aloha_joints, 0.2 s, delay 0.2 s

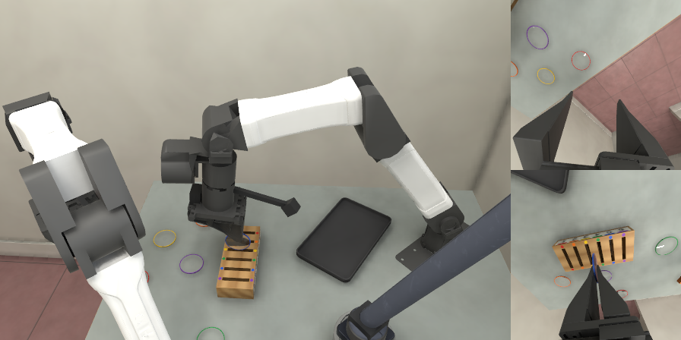R joints 59 37 62 74 92 10, 273 59 90, 9 9 -99, -75 66 -1, 5. L joints 1 23 73 81 90 0, 399 296 133, 4 0 -100, 1 100 0, 75. Camera -194 334 695, 64 -44 -63, -59 -80 -4
[0.011, 0.406, 1.282, 1.418, 1.568, 0.002, 1.00, 1.030, 0.646, 1.076, 1.296, 1.603, 0.183, 0.07]

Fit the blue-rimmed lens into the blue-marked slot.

[0.011, 0.406, 1.282, 1.418, 1.568, 0.002, 1.00, 1.104, 0.670, 1.057, 1.297, 1.608, 0.254, 0.04]
